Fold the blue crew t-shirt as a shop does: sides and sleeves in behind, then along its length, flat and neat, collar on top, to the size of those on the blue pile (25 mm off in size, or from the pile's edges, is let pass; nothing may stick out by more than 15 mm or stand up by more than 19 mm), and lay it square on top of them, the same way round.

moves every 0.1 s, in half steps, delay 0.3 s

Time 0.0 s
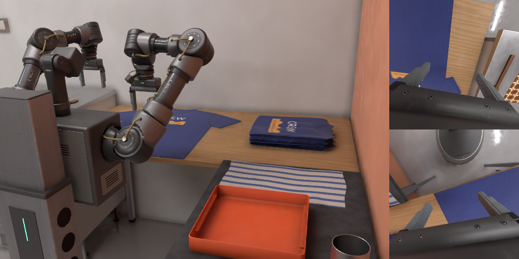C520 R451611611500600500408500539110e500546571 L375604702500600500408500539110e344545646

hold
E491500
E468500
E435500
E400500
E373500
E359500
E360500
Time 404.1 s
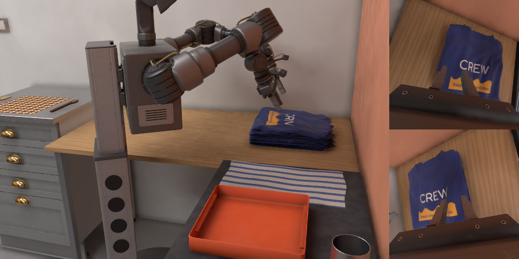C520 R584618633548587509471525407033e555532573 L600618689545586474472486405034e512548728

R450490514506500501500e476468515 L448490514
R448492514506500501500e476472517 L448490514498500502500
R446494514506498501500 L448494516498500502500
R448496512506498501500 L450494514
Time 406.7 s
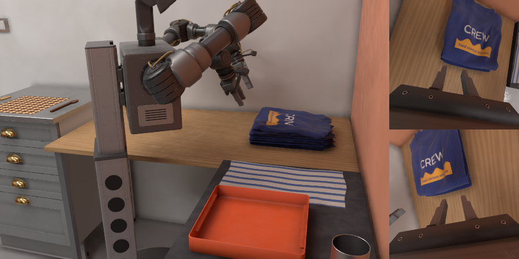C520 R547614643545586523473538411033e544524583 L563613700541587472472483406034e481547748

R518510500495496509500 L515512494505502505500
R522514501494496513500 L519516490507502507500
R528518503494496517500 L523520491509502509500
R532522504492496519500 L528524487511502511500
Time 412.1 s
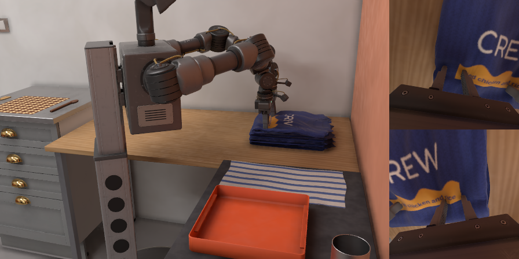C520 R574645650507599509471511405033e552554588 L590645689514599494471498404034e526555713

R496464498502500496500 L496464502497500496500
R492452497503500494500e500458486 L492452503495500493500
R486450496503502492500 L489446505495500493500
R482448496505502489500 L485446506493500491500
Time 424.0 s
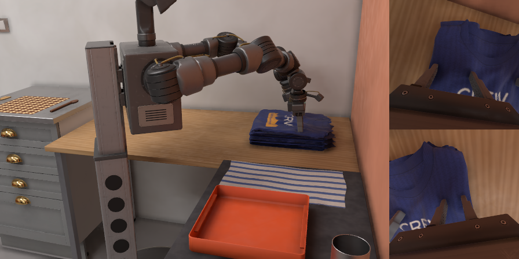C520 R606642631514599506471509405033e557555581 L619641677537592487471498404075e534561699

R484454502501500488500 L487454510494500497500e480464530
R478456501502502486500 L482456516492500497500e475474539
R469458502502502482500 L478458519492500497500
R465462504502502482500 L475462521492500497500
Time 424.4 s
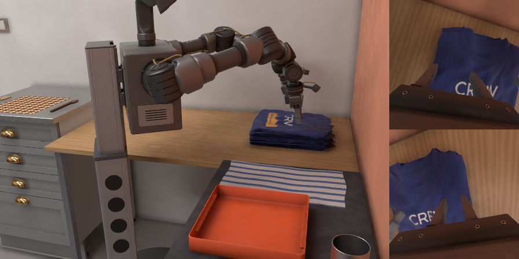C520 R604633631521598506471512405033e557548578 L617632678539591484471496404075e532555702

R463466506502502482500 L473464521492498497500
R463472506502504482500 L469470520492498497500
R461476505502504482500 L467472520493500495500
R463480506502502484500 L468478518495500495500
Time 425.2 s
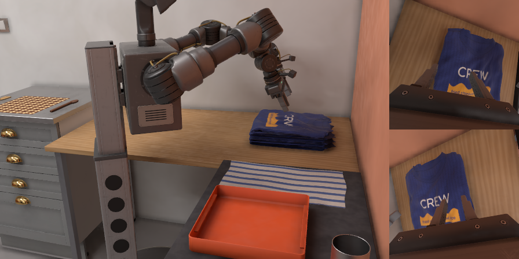C520 R590619633544589508472522407033e555533572 L606618686544587476471488405075e518548721

R498500500500500498500
L500500500
hold
R498500500 L498500500
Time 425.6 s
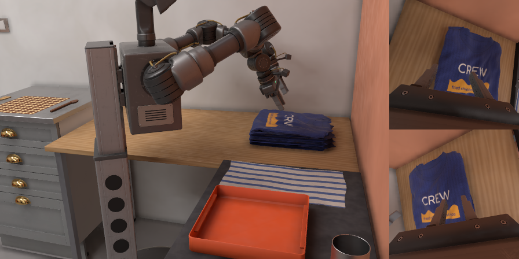C520 R587618634548587508472524407033e554531573 L603617687544586474471486405075e514548726

R492498501 L492498503
R483496504 L485496504
R473494507502500500500 L475492507
R463492508504500500500 L465490510500500502500
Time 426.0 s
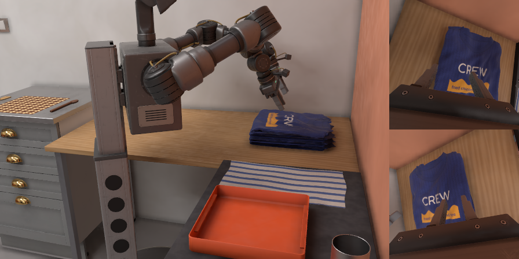C520 R587618633548587508472525407033e554531573 L603617687544586474471486405075e514548726

R455490509506500501500 L454490513502500504500
R448490512506500501500 L450490514
R448490512506500501500 L448490514
R446492514506498501500 L446492516500502502500
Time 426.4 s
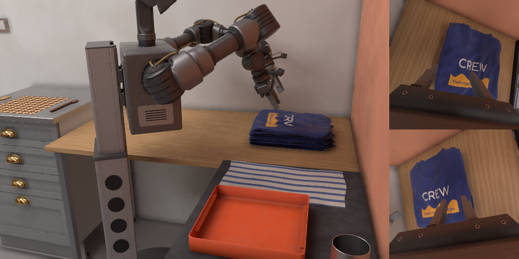C520 R581617635548587510472526408033e553530574 L597615689543586474472486405075e510547729

R444494513506498503500 L446494516500502504500
R444494513506498503500 L446494516
R446494512506500503500 L446494514
R446494512506500501500 L446494514500500502500e457494525
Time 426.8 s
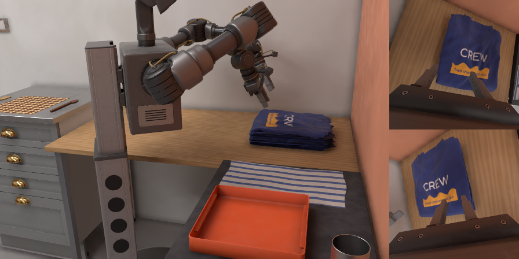C520 R570615638548587514472530409033e551527575 L586614692542587474471486405075e502546736

R446496512506498501500 L446494516e457494523
R446496512506498503500e476480517 L448496516500500504500e459498525
R452498510506498503500e470472519 L454498515e461502520
R459498509504498502500e474478517 L460496511
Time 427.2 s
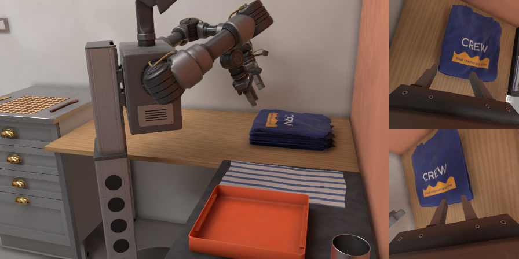C520 R558614640547586519473534410033e548526578 L575612696541588474471486405075e493545741

R469500506504500502500e487490510 L469498508
R479500504 L479500506498500502500
R490500501
L498500500
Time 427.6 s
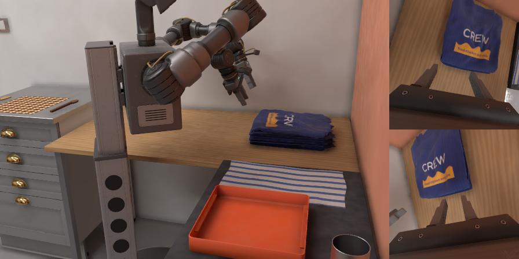C520 R549613642545586522473537411033e543521582 L565612699540588474471485405075e485545746

hold
R500500500
L500498498500500500496
R506500499 L506500497
R515500496 L515502496502500498491
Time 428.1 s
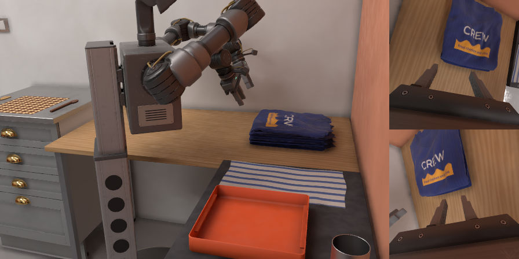C520 R547614643545586523473537411033e542521583 L564612699539588473471484406075e482546747

R523500495498500502500 L521502492
R529502493 L527502491502500498496
R535502492496500500500 L534504488
R541504491494500499500 L540506487502500498496
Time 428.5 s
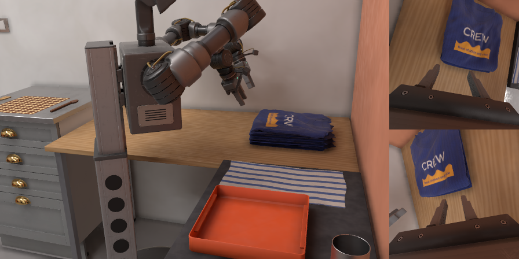C520 R549614642544587522472537411033e543521582 L566612698540588474471485405066e484546746

R548504490494500501500 L546508485
R554506488494500501500 L550508484502500496496
R558508487494500499500 L555510480
R560510487494500499500 L559512479502500496496
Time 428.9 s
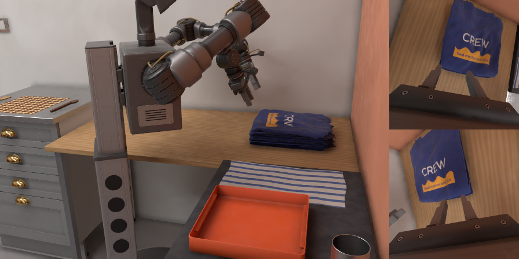C520 R558614641544588519472533410033e547523579 L574613696541588475471486405058e492545742

R562512485492500501500 L559514479502498496500
R562512487492500501500e511512493 L559514479503498494496
R562512487492502499500e506510497 L559514481
R560512487492502499500 L559514481502500496496
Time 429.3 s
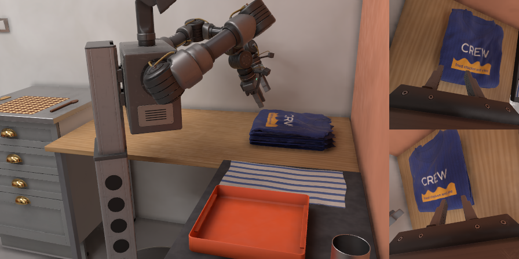C520 R569616638544589515472529409033e549525576 L585615692542587476471488405050e499546738

R560514487492500501500 L559514481502500496500
R562514487492500501500 L559516481503500494496e543508461
R564516488492500499500 L559518479503500494500e541506459
R562518489492500499500 L559518479503500494496
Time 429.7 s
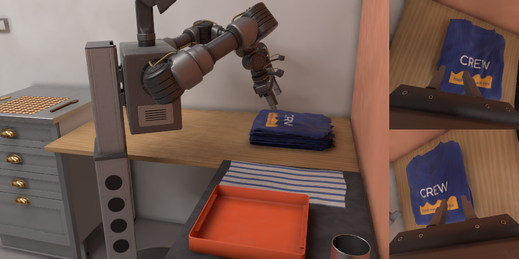C520 R582619636544590509471523407033e551528575 L597618688545587478471490405042e509548730

R562520487490500499500 L561520479503500494500
R562522487490500501500 L561520479501498494500
R562524489490500501500e506544519 L559524479501498494500
R559526491492502499500e506550521 L557526481503500494500
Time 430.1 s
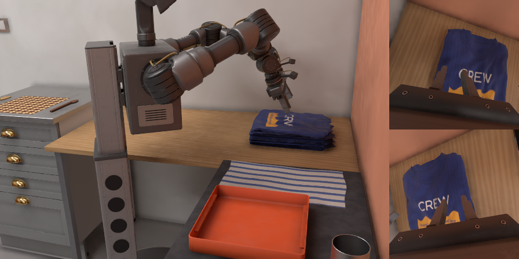C520 R595623633543590503471517406033e553533576 L609622684547586479471493405034e518550721

R554530490492500499500e503550523 L553530482503500494500
R550532490492500501500e501556524 L548532484503500494500
R545536491492500501500e496560530 L540536487503500494500
R539540495494500501500e492562533 L534538486
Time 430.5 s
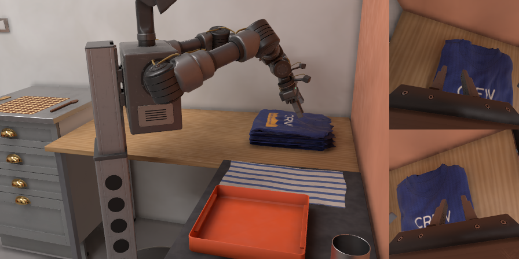C520 R607628631543590497471511405033e554542580 L622628680550584480471495405034e527555711

R531540498494500499500e490562529 L523540491500498496500
R518540498496500500500 L517540492502498496500
R508536499496500500500 L509536495502500496500
R504530498 L502530498
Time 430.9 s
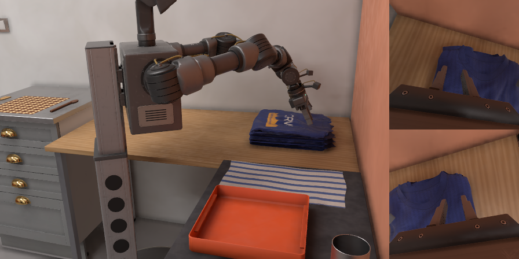C520 R617636629541591492471505404033e553554586 L630635676553583481470497405034e533562702

R502524500498500500500 L500522502
R500518500 L500518500
R500510500 L500510498
hold
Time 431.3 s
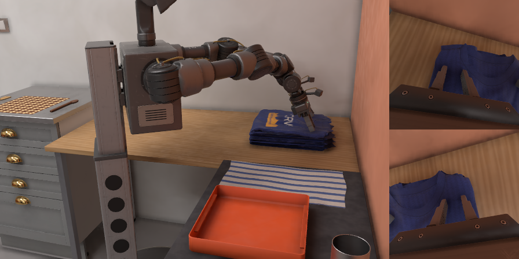C520 R619643629541591490471503404033e551565592 L632643676554582482471499404034e534568699

hold
hold
hold
hold
hold
